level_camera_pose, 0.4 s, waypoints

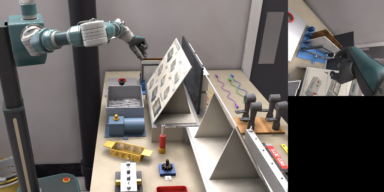R -3 573 1629, 49 85 -17, 37 -3 93, 32, tips 15 29 124, 24 89 125, 6 62 125, -10 40 66, -21 39 60. Base. Camera 810, 0 44 90, 100 -1 0
R499643657549585483537497593032t500500500i500500500m500500500r500500500l500500500 B500500500

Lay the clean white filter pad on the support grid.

R507640671551586497508499600020t500502500i500479500r500499500l500500499
